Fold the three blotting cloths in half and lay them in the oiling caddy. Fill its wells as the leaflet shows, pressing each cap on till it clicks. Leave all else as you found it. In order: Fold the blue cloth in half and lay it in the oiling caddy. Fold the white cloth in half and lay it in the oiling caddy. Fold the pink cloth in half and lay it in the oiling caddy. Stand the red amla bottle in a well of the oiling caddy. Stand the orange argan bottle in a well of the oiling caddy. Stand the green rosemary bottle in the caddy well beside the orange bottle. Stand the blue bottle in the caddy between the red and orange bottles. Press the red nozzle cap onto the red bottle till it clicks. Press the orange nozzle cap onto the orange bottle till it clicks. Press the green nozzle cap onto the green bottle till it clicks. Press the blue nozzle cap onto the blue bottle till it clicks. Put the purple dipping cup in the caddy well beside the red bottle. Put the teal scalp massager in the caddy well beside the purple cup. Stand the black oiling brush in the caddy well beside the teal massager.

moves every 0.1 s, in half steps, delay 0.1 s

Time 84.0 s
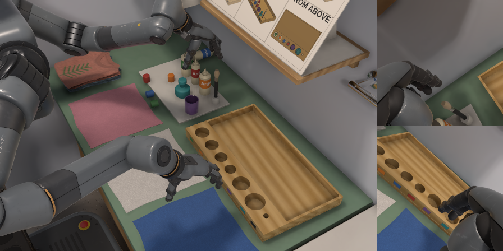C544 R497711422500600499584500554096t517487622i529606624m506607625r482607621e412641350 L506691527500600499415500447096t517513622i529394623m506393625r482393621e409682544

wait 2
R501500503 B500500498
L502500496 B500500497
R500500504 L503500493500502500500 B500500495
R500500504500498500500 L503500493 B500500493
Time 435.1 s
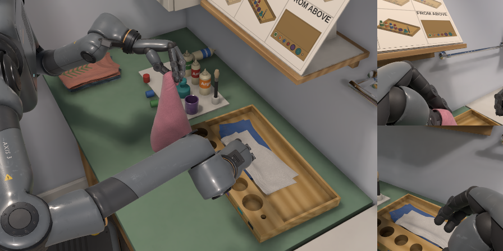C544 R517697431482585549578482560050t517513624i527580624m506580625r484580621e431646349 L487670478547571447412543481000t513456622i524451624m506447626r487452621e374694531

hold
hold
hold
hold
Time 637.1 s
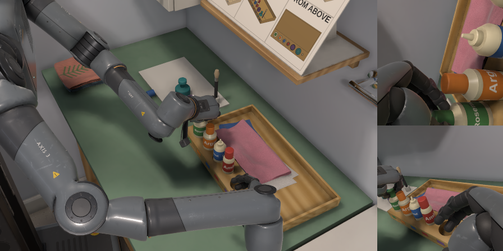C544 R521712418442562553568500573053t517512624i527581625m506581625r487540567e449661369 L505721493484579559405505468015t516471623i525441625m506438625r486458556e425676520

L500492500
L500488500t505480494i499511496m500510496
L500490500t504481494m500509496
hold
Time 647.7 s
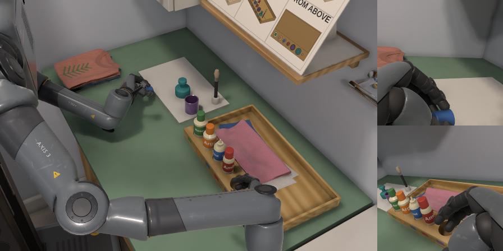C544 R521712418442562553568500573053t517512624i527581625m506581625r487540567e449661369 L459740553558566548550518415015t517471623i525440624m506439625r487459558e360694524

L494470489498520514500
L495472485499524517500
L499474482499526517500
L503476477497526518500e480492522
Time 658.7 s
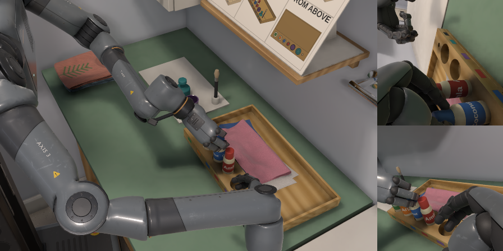C544 R521712418442562553568500573057t517510624i527584625m506584625r487540567e449661369 L516720467556576533451498587015t517471623i525440625m506438625r486457556e422674542

L500496500t500501500i500498500m500498500
L500496500t500501500i500497500m500497500
L500496500t500502500i500497500m500497500
L500492500t500506500i501492500m500492499r500501504
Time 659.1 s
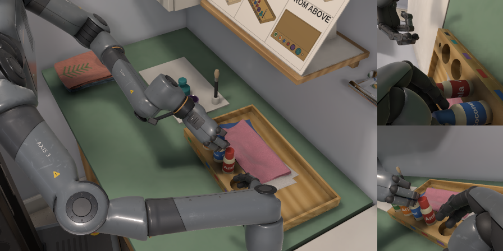C544 R521712418442562553568500573068t516505624i527589625m506589625r487540567e449661369 L516719467556576533451498587021t517474623i525437625m506435626r486457556e422674542

L498486499t500505500m500494499r500501505
L496466498497496501500t500502500m500496499r500501505
L493450497495492502500t500499500r500501505
L484458498491484505500r500501505e503498503
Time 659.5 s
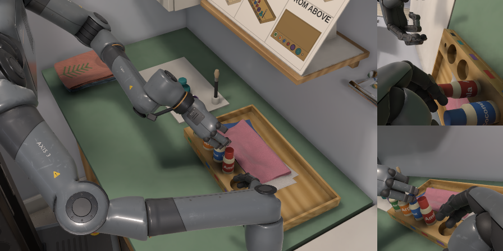C544 R521712418442562553568500573068t516505624i527589625m506589625r487540567e449661369 L515714467555576533449499586032t517478623i526430625m506429624r487458561e423674542

L477476503488476508500r500501504
L468486509485474509500r500501503
L462490513485472509500
L457490519485472509500
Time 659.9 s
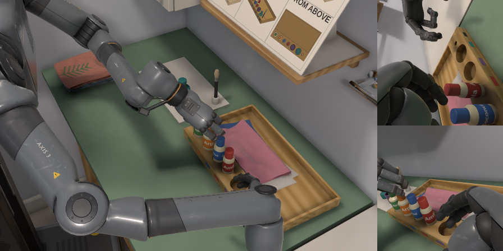C544 R521712418442562553568500573068t516505624i527589625m506589625r487540567e449661369 L509709468544583534435503576030t517477624i526430625m506429624r487460566e421675543

L452492521485472511500
L453494526485472511500
L453496526485474509500
L456498527487474510500
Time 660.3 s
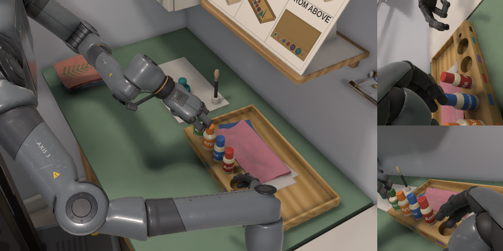C544 R521712418442562553568500573068t516505624i527589625m506589625r487540567e449661369 L500707473532589532422506562030t517477624i526430625m506429624r487460567e413680544

L460498529487472510500
L464498530485472505500
L466500531486472498500
L465502533486470497500
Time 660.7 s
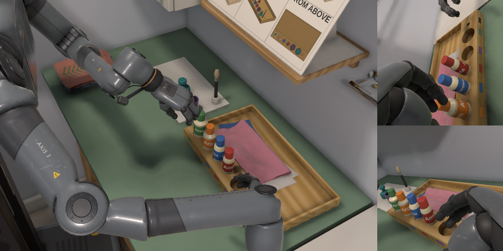C544 R521712418442562553568500573068t516505624i527589625m506589625r487540567e449661369 L489707480520595526409508541030t517477624i526430625m506429624r487460567e404685545

R499498502 L464502535486470497500
R496494509497498497500 L464502535486472497500
R493490521494498493500 L464504535486472497500
R489484532491498490500e485490479 L463504537487472495500e444506509
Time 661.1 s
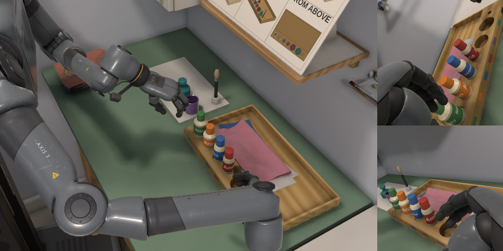C544 R521712419442563553567500574068t516505624i527589625m506589625r487540567e448661369 L482707487518596520403513521030t517477624i526430625m506429624r487460567e392689546

R484480543490496487500e482486475 L462504539487472495500e443502511
R481474557488496482500 L462504539484472496500
R479472567484496481500 L464506541484470496500
R478472569482496480500 L465506542486470497500
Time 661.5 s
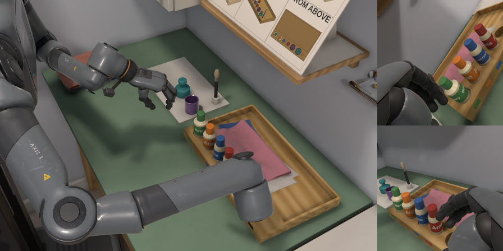C544 R518707430449574544565499576068t516505624i527589625m506589625r487540567e445658364 L473708496517598511402518495030t517477624i526430625m506429624r487460567e378690548

R475476570483496478500 L465506542486472497500
R477480573485494479500 L465504544487472495500
R479484571485494479500 L465506544487472495500
R479490571486496481500 L466506545486472497500e443488502
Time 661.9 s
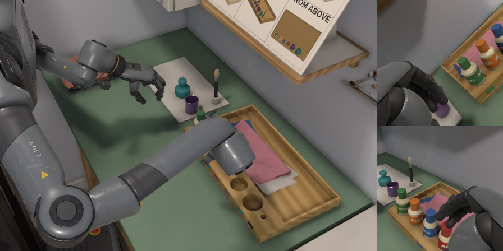C544 R513703445461586532562500578068t516505624i527589625m506589625r487540567e444655361 L466709506519598505406519471030t517477624i526430625m506429624r487460567e364689548

R477494573487496484500 L466506546486472497500e445486501
R478498573489496485500 L468506547487470495500e442484498
R478500573493498486500 L468504547488470493500e442484493
R478502573494498489500 L468506547491472490500e440480493
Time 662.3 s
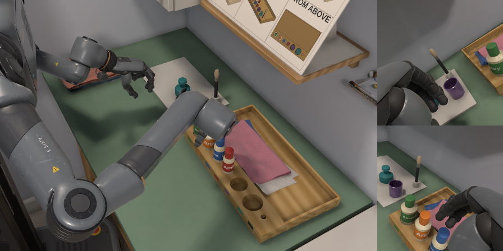C544 R509702461471593522560500580068t516505624i527589625m506589625r487540567e447656364 L459710516522597498416518449030t517477624i526430625m506429624r487460567e351686548

R479504571492498488500 L468506547493472486500e440476493
R478504573492498488500 L469506548493472484500
R478506573492496488500 L470508551495472485500
R480506574492496488500 L470508552495472485500
